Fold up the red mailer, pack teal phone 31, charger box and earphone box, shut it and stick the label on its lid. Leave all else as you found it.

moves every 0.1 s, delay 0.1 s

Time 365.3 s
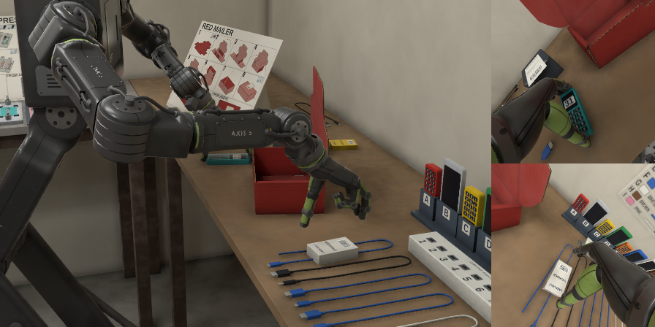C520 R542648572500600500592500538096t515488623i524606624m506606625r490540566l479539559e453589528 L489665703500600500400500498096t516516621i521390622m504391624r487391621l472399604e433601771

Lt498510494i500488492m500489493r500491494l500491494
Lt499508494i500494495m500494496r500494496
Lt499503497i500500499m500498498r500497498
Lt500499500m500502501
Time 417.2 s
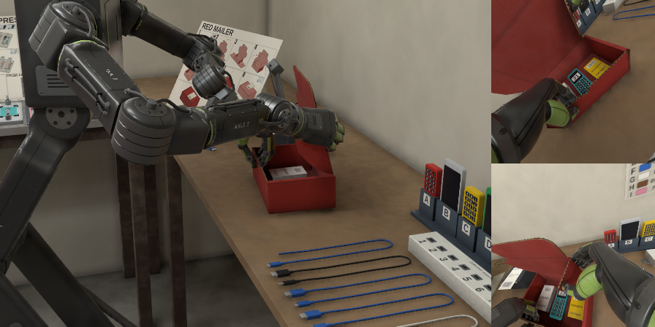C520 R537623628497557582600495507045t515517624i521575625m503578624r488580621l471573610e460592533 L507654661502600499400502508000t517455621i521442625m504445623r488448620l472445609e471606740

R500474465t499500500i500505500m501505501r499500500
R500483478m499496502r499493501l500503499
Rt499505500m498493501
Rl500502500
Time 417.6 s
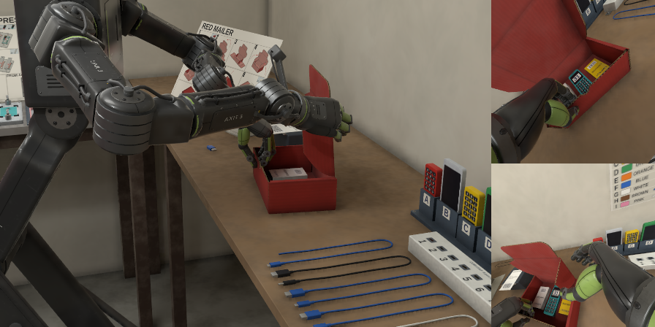C520 R537614614498557582600495506067t516506624i521586625m505590625r487589621l473586609e453586527 L507654661502600500400502507000t517455621i521442625m504445623r488448620l472445609e471606740

Rm500498500
hold
R499499500
L496506500t502483492i499512496m500504498r500501500
L496502500t501500500i500501500m500501500r500501500
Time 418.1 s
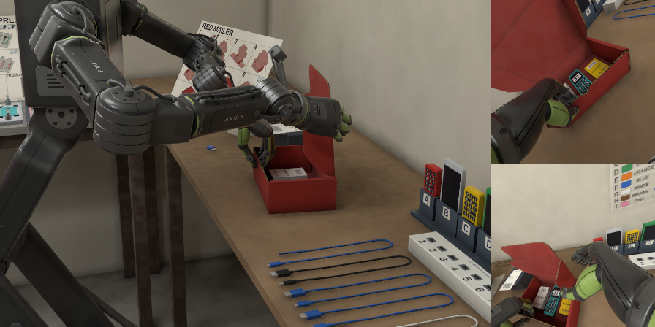C520 R537614614497557582600495506063t515508624i521586625m504586625r487586622l473588609e453586527 L507654661502600500400502507000t517455621i521442625m504445623r488448620l472445609e471606740

R493503502498500500500t500512500i500488500m500488500r500488500l500489500 L496501500t500502500i500498500m500498500r500498500l500498500
R481510505494500500500 Lt500504500i500496500m500496500r500496500l500495500
R468516508490499499500t500511500i500488500m500488500r500488500l500491499 Lt499509501i500494499m500492500r500493500l500490500
R458519511487498498500t500509500i500495500m500495500l500493499 Lt498512502i500494499m500491501r500490501l500491500
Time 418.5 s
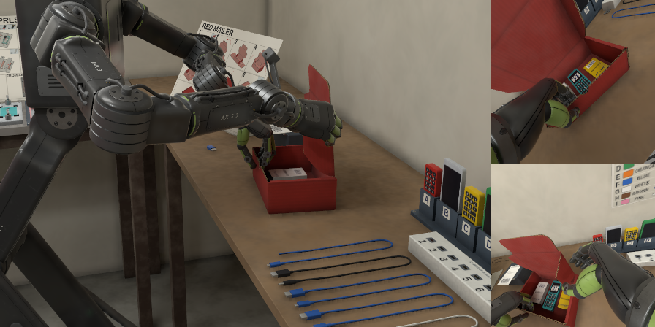C520 R533617615497562579600496507042t515518624i521575625m504575625r487575622l473577610e452585526 L506655661500600500400500508003t517458621i521438625m504441624r488445621l472442609e471606740

R456520514484497498500t500502500i500495500m500495500r500495500l500496500 L499487501t498514502i500492500m500492501r500489501l500489500e505492500
R459519517483497498500t500503500i500496500l500496500 L499468501t499510502i500496501r500491501e510485500
R467517518483497498500t500503500m500498500 L505459502498498498500t500514502i500490501m500489501r500487500l500487500e510483501
R477515519483497499500t501517496i500492498m500496499 L513463503494494497500t500523501i500481500m500481501r500479500l499480500
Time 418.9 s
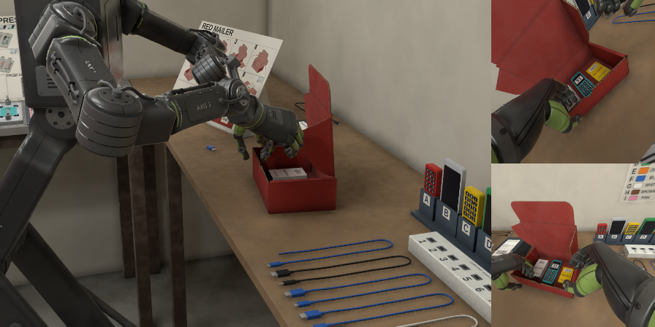C520 R517625619497576565599495511032t515522624i521570625m504569625r487570622l473572609e448585524 L506648661500600500400500508025t515472623i521431625m504433625r488433622l472430609e473603740

R486514520483497499500t500505499i500497500m500498500 L519466505491491495500t500522501i500480500m500481501l500482499
R494514522483497498500t499497500i500502500m500501500e530512522 L520466509489489494500t500515500m500486500r500486500l501490499
R500514522483497498500t499492502i500504501 L519466513487488493500l501496499
R505514522482497498500 L517468518487488493500
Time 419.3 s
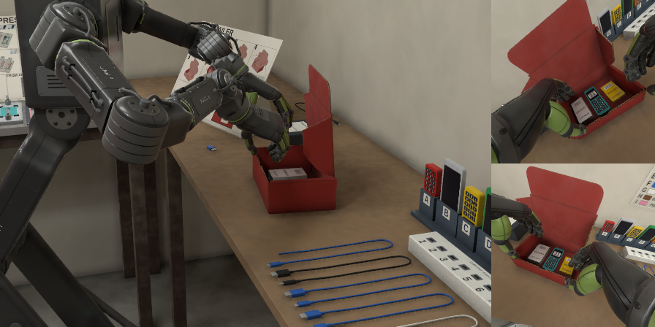C520 R510634628497591541599496516024t515528623i521567625m504568625r487569622l473571609e457591531 L514631663509599487401508493071t515496625i521410626m504411626r488411622l472409609e474599742

R506514521481497498500 L514472523488488493500l500498499
R505514520482497497500 L512475528488488493500e484492525
R500515517482497498500 L511479532487488493500
R494515514483497498500 L511482536487488493500l500498499
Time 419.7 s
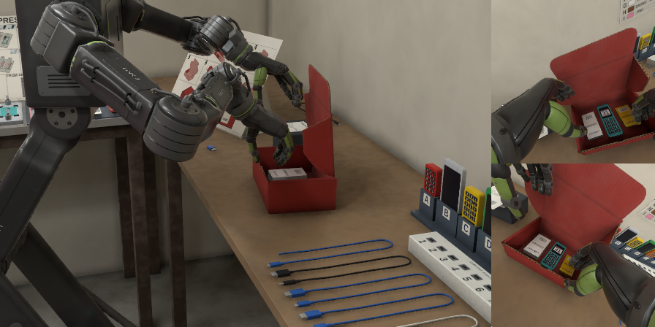C520 R513641635498599516598498521028t515525624i521568625m504569625r487569622l473571609e471595545 L521620673523593471405515473073t515497625i521409626m504409626r487409622l473410609e469596751

R492516509487498498500t500504500i500499500m500499500r500498500l500498500 L510487540488488493500
R495520503t501512497i500494499m500497499 L510491542488488493500
R497521500498500500500t500502500i500498500m500498500r500496500l500496500 L511495543488488493500e465492528
R498516499t501512496i500494498m500497499 L512499543488488493500e466491524
